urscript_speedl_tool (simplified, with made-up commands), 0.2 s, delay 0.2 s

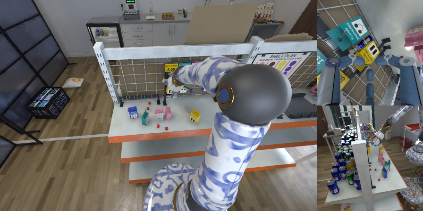R 83 483 599, -6 76 64, -83 32 -46, 28, tips 0 -22 133, 19 11 132, -19 11 132. Base. Camera 682, 0 73 68, 100 0 0

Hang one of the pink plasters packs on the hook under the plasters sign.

speedl(in_tool([0.132, 0.062, -0.003, -0.72, 0.78, 0.90]), a=5)
rq_move(145)
set_thumb([0.000, -0.042, 0.040])
set_index([0.051, 0.031, 0.055])
set_middle([-0.048, 0.028, 0.055])
set_base([0.000, 0.000, 0.00])
